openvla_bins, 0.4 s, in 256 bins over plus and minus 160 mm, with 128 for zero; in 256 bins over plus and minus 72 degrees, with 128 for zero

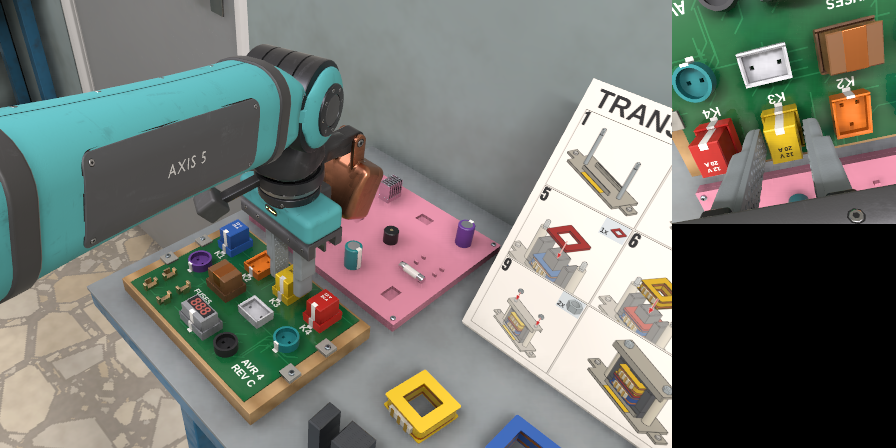R -51 58 703, -3 77 64, -68 -48 55, 30. Camera 541, 4 -77 -63

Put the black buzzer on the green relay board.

128 125 125 128 128 128 82
